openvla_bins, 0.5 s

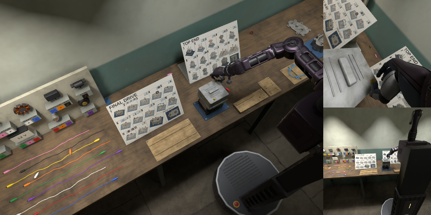R 328 -164 1440, 5 48 88, -82 -49 31, 7, tips 15 26 90, 15 54 92, 6 37 62, -8 34 55, -18 33 50. Base. Camera 1407, -5 -48 -88

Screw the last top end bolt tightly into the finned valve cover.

128 132 135 125 103 81 21 128 128 128 128 128 128 128 128 128 128 128 128 128 128 128 128 128 128
